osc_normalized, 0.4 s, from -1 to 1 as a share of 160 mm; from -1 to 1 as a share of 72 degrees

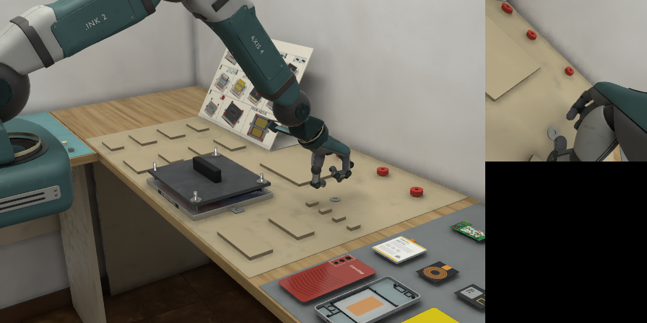R 719 1 35, 2 0 -100, 100 -2 2, 18, tips 17 24 107, 17 70 108, 6 43 74. Base. Camera -68 -924 568, 48 80 -36, 85 -53 -3

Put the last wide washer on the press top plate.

[0.060, -0.018, -0.184, -0.001, -0.001, -0.008, 0.63, 0.000, 0.000, 0.000, 0.000, 0.000, 0.000, 0.000, 0.000, 0.000, 0.000, 0.000, 0.000]
